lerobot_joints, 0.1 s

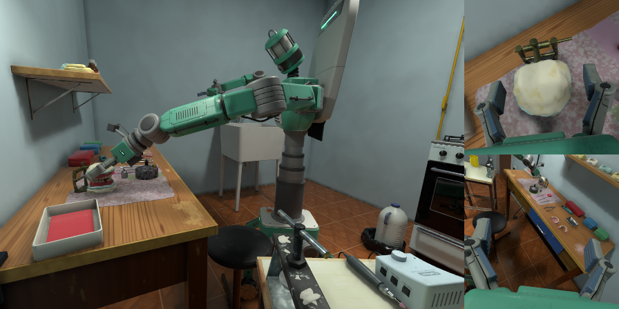R joints 145 49 20 90 24 -62 72, 548 -299 475, 17 94 -31, 98 -15 9, 116. L joints 87 61 74 69 63 25 40, 716 615 191, 78 13 -62, 17 -99 0, 101. Torso joints 216. Base. Camera 275 1230 391, 6 -98 -20, -100 -7 4
{"right_j1.pos": 145.2, "right_j2.pos": 48.7, "right_j3.pos": 20.3, "right_j4.pos": 89.8, "right_j5.pos": 24.2, "right_j6.pos": -62.3, "right_j7.pos": 72.3, "right_grip.pos": 100, "left_j1.pos": 87.0, "left_j2.pos": 61.3, "left_j3.pos": 74.2, "left_j4.pos": 68.6, "left_j5.pos": 63.5, "left_j6.pos": 24.5, "left_j7.pos": 40.0, "left_grip.pos": 87, "t1.pos": 216.0, "forward.pos": 0.0, "left.pos": 0.0, "turn_left.pos": 0.0}

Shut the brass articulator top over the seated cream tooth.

{"right_j1.pos": 145.3, "right_j2.pos": 48.8, "right_j3.pos": 20.3, "right_j4.pos": 89.9, "right_j5.pos": 24.2, "right_j6.pos": -62.2, "right_j7.pos": 72.3, "right_grip.pos": 100, "left_j1.pos": 88.2, "left_j2.pos": 63.7, "left_j3.pos": 74.4, "left_j4.pos": 72.7, "left_j5.pos": 61.1, "left_j6.pos": 26.3, "left_j7.pos": 42.0, "left_grip.pos": 87, "t1.pos": 216.0, "forward.pos": 0.0, "left.pos": 0.0, "turn_left.pos": 0.0}
